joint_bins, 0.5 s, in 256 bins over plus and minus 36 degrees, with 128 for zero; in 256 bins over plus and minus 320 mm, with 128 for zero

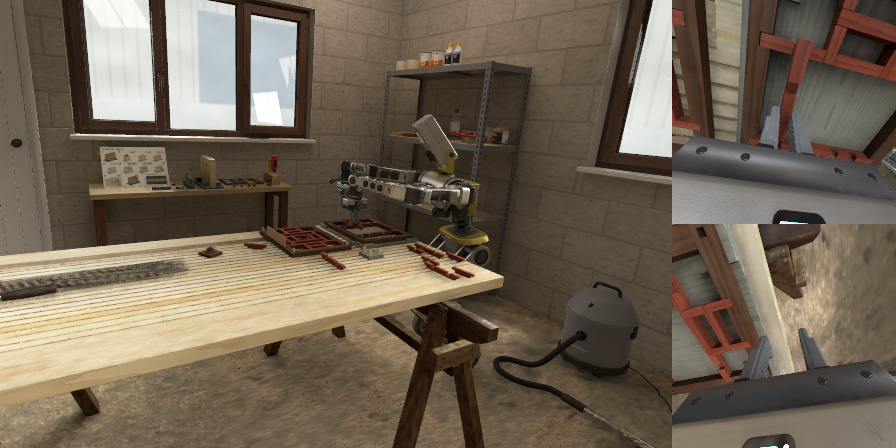R joints 93 40 -83 87 -88 99 33, 500 -200 843, 1 0 -100, 25 -97 0, 40. L joints 92 13 -85 66 -91 96 -23, 533 54 815, 0 0 -100, -97 -25 0, 13. Torso joints 232. Base. Camera 1186 1879 1312, -29 -92 -25, -96 28 6

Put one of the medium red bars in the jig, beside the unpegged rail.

128 128 128 128 128 128 128 93 122 129 125 130 124 122 127 0 128 128 128 128
